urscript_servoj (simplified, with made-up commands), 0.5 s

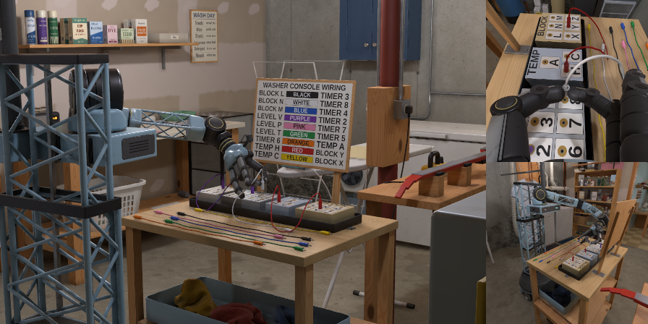R joints -53 101 -80 95 -127 -56 -16, 720 -136 116, -9 -78 -62, -99 13 -1, 3, tips 0 -16 160, 30 101 175, 0 11 162, -30 92 177. Torso joints 680. Base. Camera -1437 -1426 607, 83 53 -16, 53 -85 -1
servoj([-0.9223, 1.7673, -1.3997, 1.6529, -2.2216, -0.9758, -0.2876])
rq_move(250)
set_thumb([0.000, -0.016, 0.160])
set_index([0.030, 0.101, 0.175])
set_middle([0.000, 0.011, 0.162])
set_ring([-0.030, 0.092, 0.177])
set_torso([0.680])
set_base([0.000, 0.000, 0.0000])

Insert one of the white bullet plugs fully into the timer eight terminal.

servoj([-0.9252, 1.7917, -1.3824, 1.6247, -2.2528, -0.9704, -0.2285])
rq_move(255)
set_thumb([0.000, -0.002, 0.151])
set_index([0.030, 0.107, 0.171])
set_middle([0.000, -0.009, 0.149])
set_ring([-0.030, 0.094, 0.176])
set_base([0.000, 0.000, 0.0002])
